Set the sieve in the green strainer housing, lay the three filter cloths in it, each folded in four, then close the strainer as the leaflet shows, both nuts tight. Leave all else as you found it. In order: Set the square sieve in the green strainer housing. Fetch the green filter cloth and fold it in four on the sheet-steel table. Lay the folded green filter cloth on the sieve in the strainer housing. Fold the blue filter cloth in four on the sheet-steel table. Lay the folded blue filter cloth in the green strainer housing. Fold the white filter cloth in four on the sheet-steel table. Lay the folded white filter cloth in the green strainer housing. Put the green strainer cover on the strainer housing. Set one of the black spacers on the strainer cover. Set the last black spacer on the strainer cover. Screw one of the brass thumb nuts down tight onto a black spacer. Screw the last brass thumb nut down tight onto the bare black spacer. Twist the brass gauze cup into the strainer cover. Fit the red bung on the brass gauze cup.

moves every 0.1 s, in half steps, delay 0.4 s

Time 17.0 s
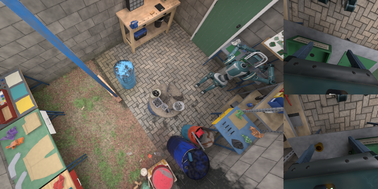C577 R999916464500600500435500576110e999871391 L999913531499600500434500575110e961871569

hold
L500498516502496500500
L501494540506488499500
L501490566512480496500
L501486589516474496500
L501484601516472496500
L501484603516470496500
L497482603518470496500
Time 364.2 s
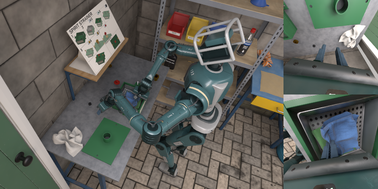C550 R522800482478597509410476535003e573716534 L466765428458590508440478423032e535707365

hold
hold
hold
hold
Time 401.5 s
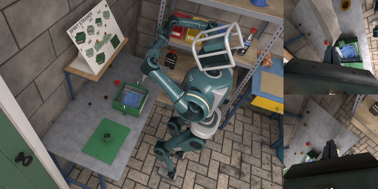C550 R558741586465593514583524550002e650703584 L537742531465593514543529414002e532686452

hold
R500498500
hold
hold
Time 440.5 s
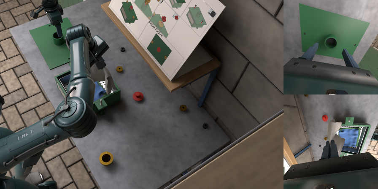C558 R477731427528594520433534433004e470673340 L415772508500600500448500586079e343701493

R486518525504504501500
R492508513
hold
hold
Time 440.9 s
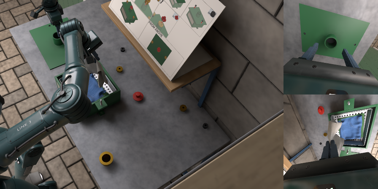C558 R470737437527594520426534442004e465676352 L415772508500600500448500586079e343701493

hold
hold
hold
hold
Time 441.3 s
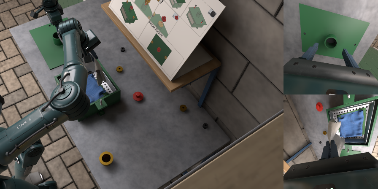C558 R468739440528594521425535444004e464678355 L415772508500600500448500586079e343701493

hold
hold
hold
hold
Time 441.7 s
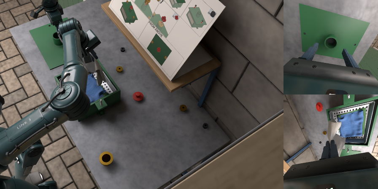C558 R468739440528594521425535444004e464678355 L415772508500600500448500586079e343701493

R504508501
R507518505
R510526509
R514530510502500498500
R514530510
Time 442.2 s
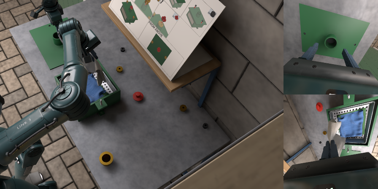C558 R468739440528594521425535444004e464678355 L415772508500600500448500586079e343701493

R516530512
R516530512
R512530510
R498524498500500500500
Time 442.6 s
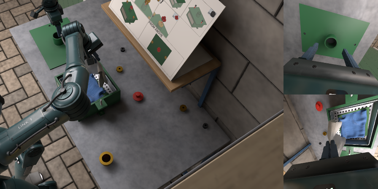C558 R471744441528594521425535444004e464681356 L415772508500600500448500586079e343701493

R482520487498500502500
R477518482
R474520480498500502500
R475522482499500504500
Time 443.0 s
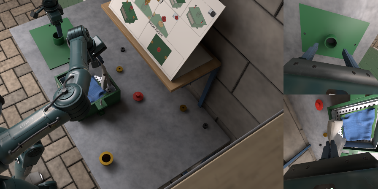C558 R474751444528593521425536444004e463685359 L415772508500600500448500586079e343701493

R477524482497502505500
R479524483
R477526485498500502500
R477528485497498505500
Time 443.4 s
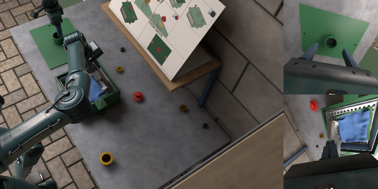C558 R469755440527594521425534444004e465686357 L415772508500600500448500586079e343701493

R479528485
R481526485498500502500
R481526485498502502500
R479528485497500505500
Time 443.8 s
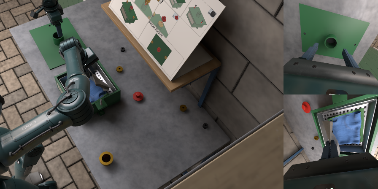C558 R464761437525595519424531444004e466688356 L415772508500600500448500586079e343701493

R479528485497500505500
R481528485497500505500
R479528485
R479528485496500503500e507540493
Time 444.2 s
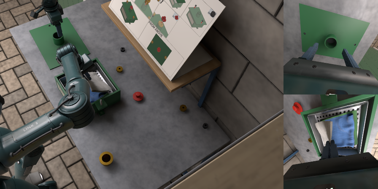C558 R460766434523596518423529443004e466690355 L415772508500600500448500586079e343701493

R481526485497500505500e511560482
R481526485e508558485
R484522488498500502500e502548489
R489516492e501534492
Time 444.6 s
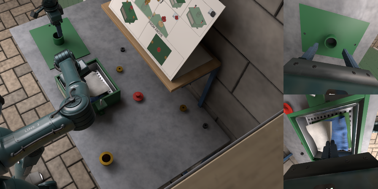C558 R455773430520597515422525442004e467693355 L415772508500600500448500586079e343701493

R491512493498500502500e499524496
R493506497
hold
hold
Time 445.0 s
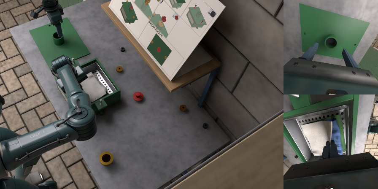C558 R451779427517598513422522442004e468706352 L415771508500600500448500586079e343701493

hold
R500500500500500500518
hold
hold
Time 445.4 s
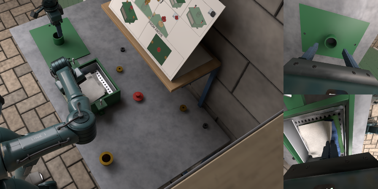C558 R450780426516598513422521441004e468709352 L415772508500600500448500586079e343701493

hold
hold
hold
hold
R493492495e501506496
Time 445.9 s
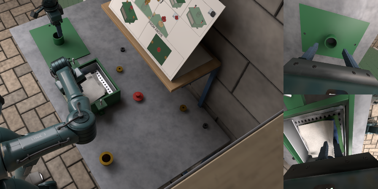C558 R450780426516598513422521441022e468709352 L415772508500600500448500586079e343701493

R488480490498500502500e503504493
R488466490497498505500e505492493
R492454491494494503500
R495448495494490503500
R501448494494488503500
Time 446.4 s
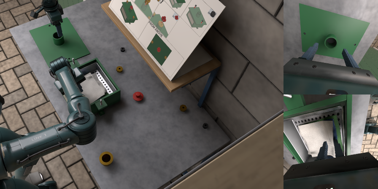C558 R448779425516598512422520441022e468709351 L415772508500600500448500586079e343701493

R507452493496486501500
R513456494496484499500
R517460491496484499500
R517460493498484500500
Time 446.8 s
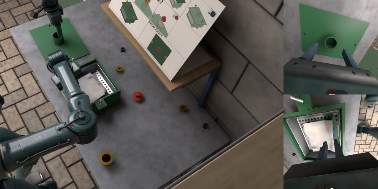C558 R447769423513599510424516436022e469705350 L415772508500600500448500586079e343701493

R515462491498482500500
R513466494498484500500
R510474496498490500500
R506482497498494498500
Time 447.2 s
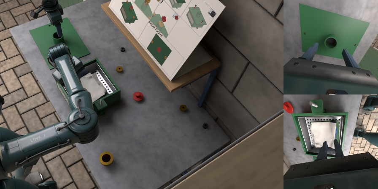C558 R450760422512599508432515429022e471700348 L415772508500600500448500586079e343701493

R504490497498496498500
hold
hold
hold
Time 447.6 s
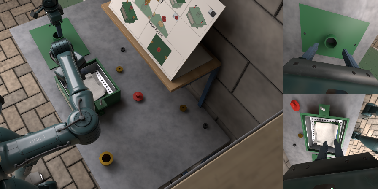C558 R453752420511599508440513421022e472696346 L415772508500600500448500586079e343701493

R514498488500492498523 L500504500500500500493
R532496474501484494500 L500510498
R548494460500476490500 L500516498
R557492450500470488500 L498518500
R560490448500470488500 L498518500
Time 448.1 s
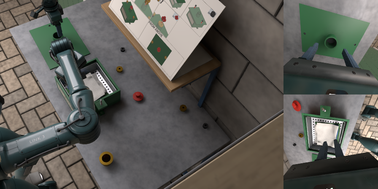C558 R453751420511599508441513420022e472695346 L415772508500600500448500586079e343701493

R562490447500468488500 L498520500
R563492449498468488500 L500520500
R567496450498470486500 L500520500
R569504454495470485500 L500520500
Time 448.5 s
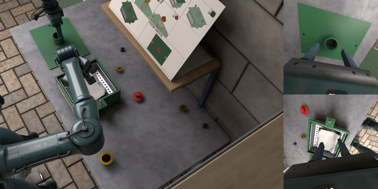C558 R462750412516598510457517411045e476694335 L414775508500600500448500586072e343702493

R574512455493470485500 L500518500
R576518457493472483500e500502449 L500518500
R578520459493472483500e498502454 L500520498
R579518461491472483500e497504456 L500520500
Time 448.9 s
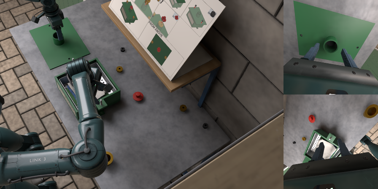C558 R477749401523596515482519404045e479692319 L414779508500600500448500586072e343703493

R579518461491472481500e496504462 L500520500
R577518461493472481500 L500520500
R576518459493472483500 L500518500e508500501
R569518462493474485500 L500516500e508498501
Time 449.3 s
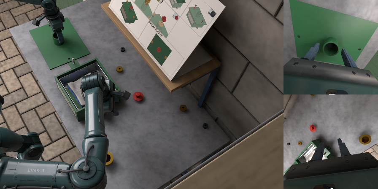C558 R494752391531594516506515401045e479693308 L414783508500600500448500586072e345704493

R562516468493476485500 L500514500
R547510476496482488500 L500512500500498500500
R534506482497488492500 L500510500
R519504491497494496500
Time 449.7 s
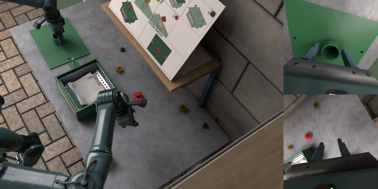C558 R511756382540590518529507404045e478695299 L414788508500600500448500586072e346705493

hold
hold
hold
hold
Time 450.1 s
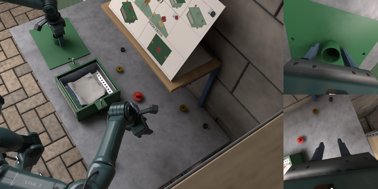C558 R522759377544587521543500410045e477696295 L414790508500600500448500585072e347706493

L500500500500500500460
L500500500500500500460
L500500500500500500460
L500500500500500500460
L500500500500500500460
L500500500500500500490
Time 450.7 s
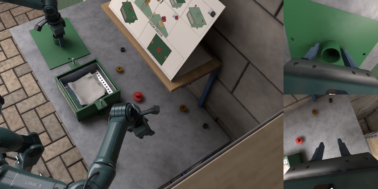C558 R523759376545587521543500410045e477696295 L414791508500600500448500585071e347706493

L500500500500500500490
L500500500500500500490
hold
hold
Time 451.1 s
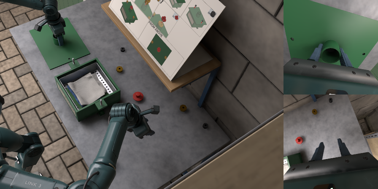C558 R523759376545587521543500410045e477696295 L414791508500600501448499585052e347706493

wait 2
L500482500
L500462500
L502434500500500498500
L501416496
L505414493
L506418489
L508422485
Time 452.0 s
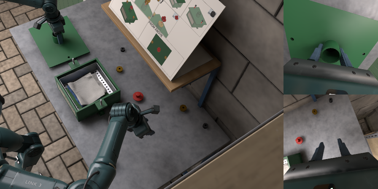C558 R523759377545587521543500410045e477696295 L414786508499600500448500585052e346705493

L511424480
L519434467
Re498500500 L527448453e521482503
L533466442
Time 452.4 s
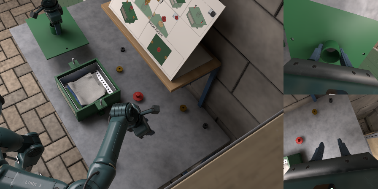C558 R523759377545587521543500410045e477696295 L415768506500600500448500585052e342701493

L536480435500500500500
L538488433500498500500
L538488435
L538488433500500500500
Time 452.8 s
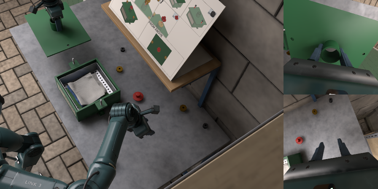C558 R523759377545587521543500410045e477696295 L420756498500600500447500585052e344698493

Re500500502 L538488433e552490496
L538488433500498500500e552490494
L538488435e551494492
L538492435e555498489
